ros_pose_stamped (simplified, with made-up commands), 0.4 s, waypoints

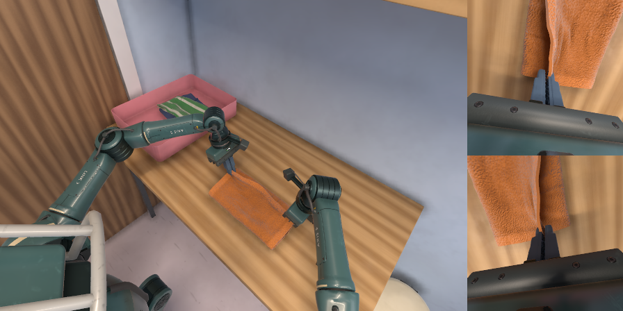R 583 -126 822, 10 26 -96, 99 0 11, 3. L 581 124 820, 10 -25 -96, -100 0 -10, 3. Base. Camera 181 -261 1475, 50 47 -72, 70 -72 2
right_pose: {position: {x: 0.5834, y: -0.1263, z: 0.8219}, orientation: {x: -0.694, y: -0.706, z: -0.129, w: 0.054}}
right_gripper: {position: 0.0027}
left_pose: {position: {x: 0.5815, y: 0.1241, z: 0.8203}, orientation: {x: 0.697, y: -0.704, z: 0.124, w: 0.054}}
left_gripper: {position: 0.0028}
base: {forward: 0.0000, left: 0.0000, turn_left: 0.000}

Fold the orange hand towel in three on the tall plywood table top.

right_pose: {position: {x: 0.5904, y: -0.1260, z: 0.8135}, orientation: {x: -0.699, y: -0.704, z: -0.102, w: 0.080}}
right_gripper: {position: 0.0001}
left_pose: {position: {x: 0.5884, y: 0.1244, z: 0.8128}, orientation: {x: 0.702, y: -0.702, z: 0.096, w: 0.079}}
left_gripper: {position: 0.0000}
base: {forward: -0.0001, left: 0.0000, turn_left: 0.000}
